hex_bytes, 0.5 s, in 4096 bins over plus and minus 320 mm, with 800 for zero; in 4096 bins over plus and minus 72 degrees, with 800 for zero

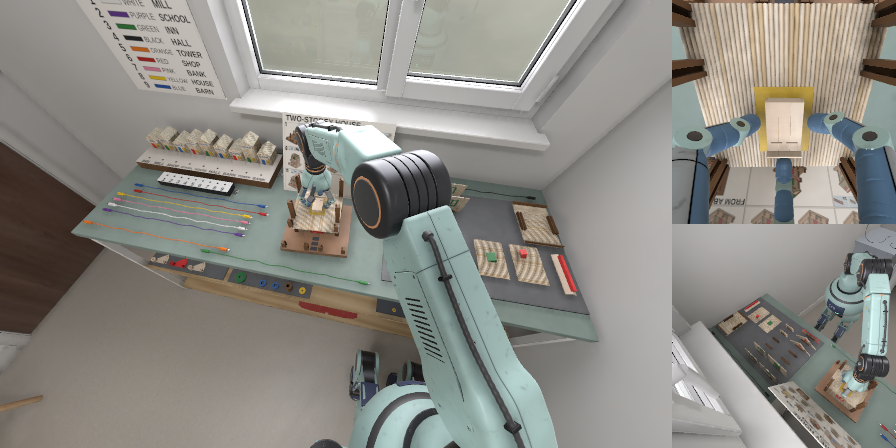R -61 609 492, -1 100 1, -80 -2 60, 52, tips 0 -35 147, 30 17 147, -29 17 146. Base. Camera 1478, 0 84 54, 100 0 0

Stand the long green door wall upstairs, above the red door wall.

7CE7DD5F4800800800A0B8008008008008008007FA809800800800800
